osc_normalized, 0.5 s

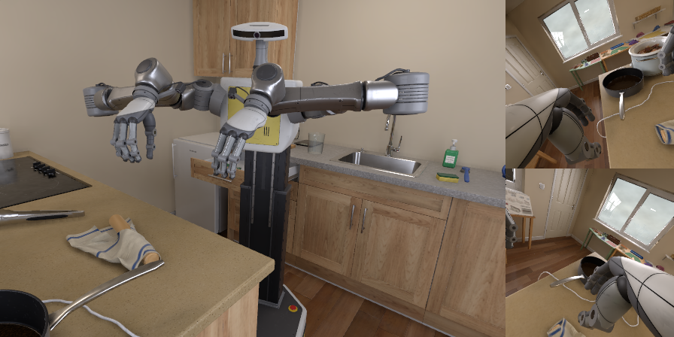R 644 -105 1212, 8 17 -98, 100 1 9, 40, tips 14 22 134, 25 79 135, 7 78 135, -12 79 131. L 639 120 1207, 9 -18 -98, -100 0 -9, 40, tips 14 -23 134, 25 -79 135, 6 -79 135, -11 -79 131. Base. Camera 1237 385 1400, -91 -31 -28, -33 94 4

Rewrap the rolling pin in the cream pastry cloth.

[-0.008, -0.017, 0.003, 0.000, 0.000, 0.000, 0.23, 0.000, 0.000, 0.000, 0.000, 0.000, 0.000, 0.000, 0.000, 0.000, 0.000, 0.000, 0.000, -0.008, -0.017, 0.006, 0.000, 0.000, 0.000, 0.22, 0.000, 0.000, 0.000, 0.000, 0.000, 0.000, 0.000, 0.000, 0.000, 0.000, 0.000, 0.000, -0.168, 0.024, -0.362]
